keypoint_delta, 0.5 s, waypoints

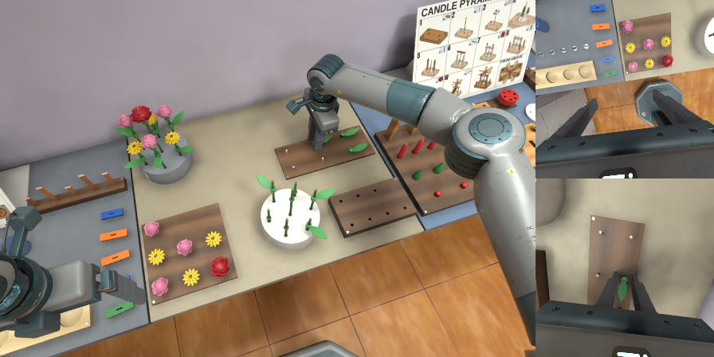R 121 770 548, 0 100 0, -30 0 95, 30. L -295 548 61, 0 100 0, 96 0 29, 128. Base. Camera 793, -2 88 48, 100 2 0

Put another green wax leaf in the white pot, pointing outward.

R499471497494500519508500479 L500500500 B500500500
